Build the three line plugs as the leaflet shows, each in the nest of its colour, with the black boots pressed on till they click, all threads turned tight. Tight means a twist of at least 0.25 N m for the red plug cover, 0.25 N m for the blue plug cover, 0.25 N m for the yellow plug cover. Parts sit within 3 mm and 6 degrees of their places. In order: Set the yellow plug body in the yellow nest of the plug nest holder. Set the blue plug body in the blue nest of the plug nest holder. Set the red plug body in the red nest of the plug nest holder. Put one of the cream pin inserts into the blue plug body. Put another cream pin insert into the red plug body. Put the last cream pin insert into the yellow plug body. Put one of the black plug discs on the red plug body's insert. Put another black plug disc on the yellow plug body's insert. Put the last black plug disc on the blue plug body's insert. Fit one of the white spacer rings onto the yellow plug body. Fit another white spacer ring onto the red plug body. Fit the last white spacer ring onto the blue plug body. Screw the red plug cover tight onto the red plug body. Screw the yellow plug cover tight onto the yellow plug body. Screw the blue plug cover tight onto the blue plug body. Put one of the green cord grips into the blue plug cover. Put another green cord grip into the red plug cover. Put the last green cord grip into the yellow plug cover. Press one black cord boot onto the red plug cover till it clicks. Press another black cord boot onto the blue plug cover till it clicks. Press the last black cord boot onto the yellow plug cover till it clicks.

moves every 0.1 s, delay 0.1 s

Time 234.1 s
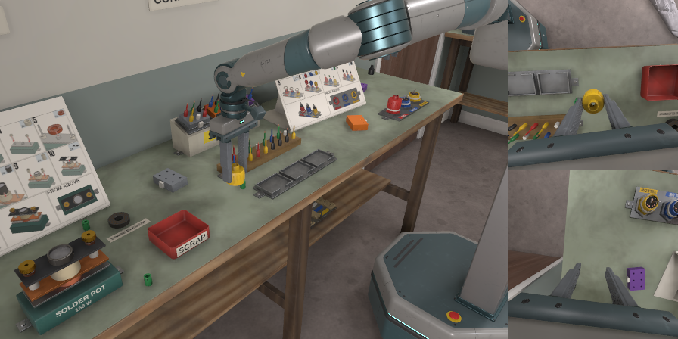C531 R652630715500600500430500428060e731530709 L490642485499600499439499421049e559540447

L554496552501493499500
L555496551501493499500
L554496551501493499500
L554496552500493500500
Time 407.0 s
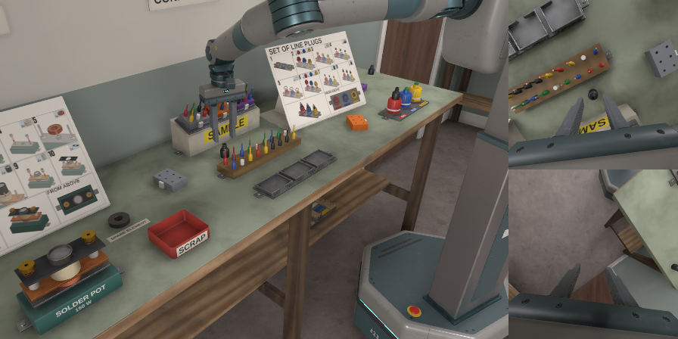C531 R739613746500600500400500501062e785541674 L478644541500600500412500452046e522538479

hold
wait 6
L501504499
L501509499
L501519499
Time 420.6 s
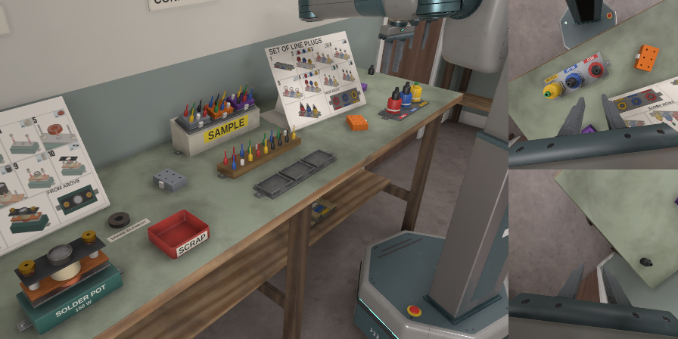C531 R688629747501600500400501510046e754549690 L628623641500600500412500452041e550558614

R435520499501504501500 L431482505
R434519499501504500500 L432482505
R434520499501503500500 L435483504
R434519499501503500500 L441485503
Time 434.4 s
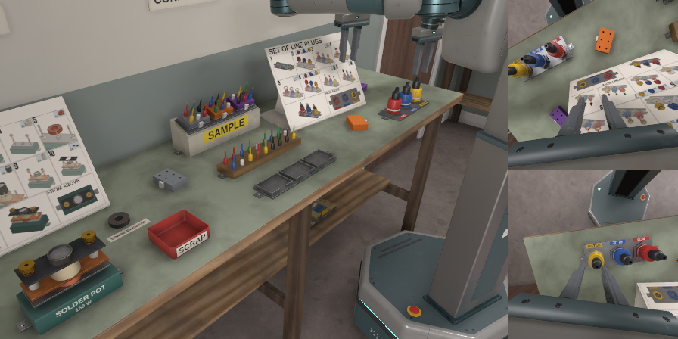C531 R665629657500600500413500451041e743553692 L590613645500600500412500452041e526548589

R545498544500501500540
R540502540500501500513
R531506529
R519509518
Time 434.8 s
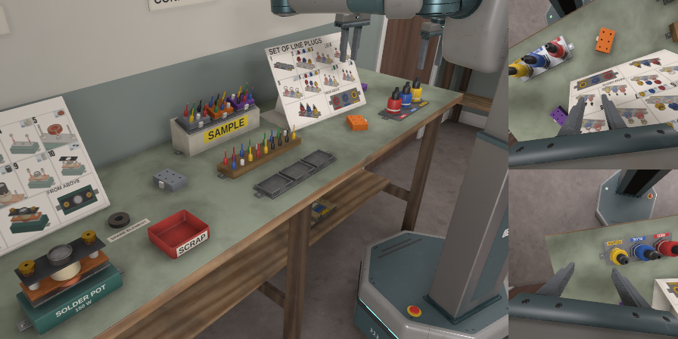C531 R680627672500600500412500452090e763550687 L590613645500600500412500452041e526548589

R510509508
hold
R501503500
hold
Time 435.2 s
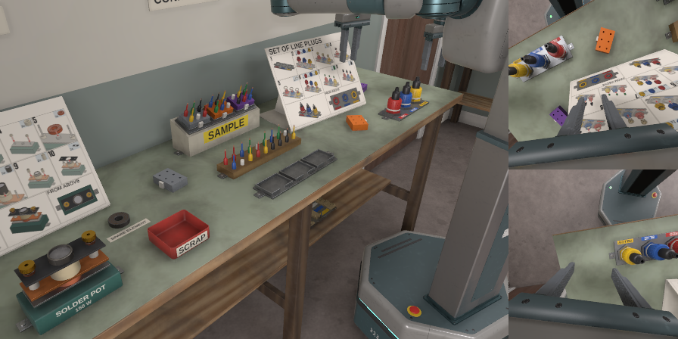C531 R685630677500600499412500452090e769550684 L590613645500600500412500452041e526548589

hold
hold
hold
hold
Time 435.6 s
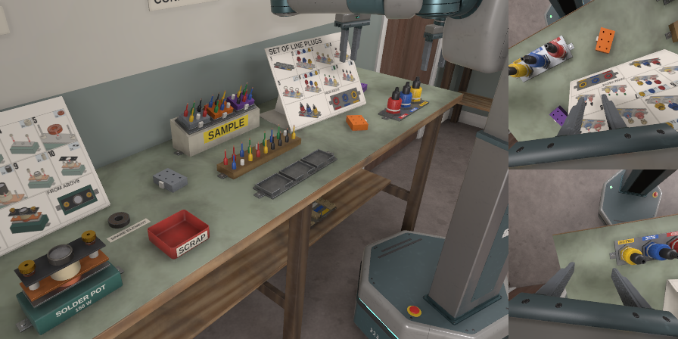C531 R685630677500600500412500452090e769550684 L590613645500600500412500452041e526548589

hold
hold
hold
hold
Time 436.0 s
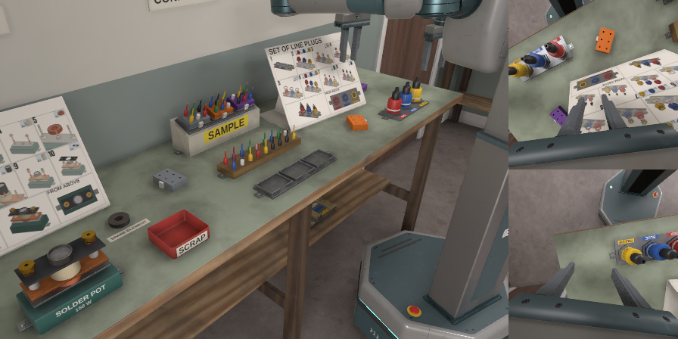C531 R685630677500600500412500452090e769550684 L590613645500600500412500452041e526548589

hold
hold
hold
hold
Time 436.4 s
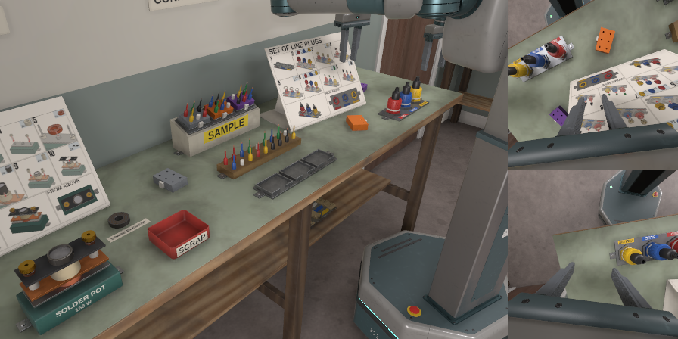C531 R685630677500600500412500452090e769550684 L590613645500600500412500452041e526548589

done
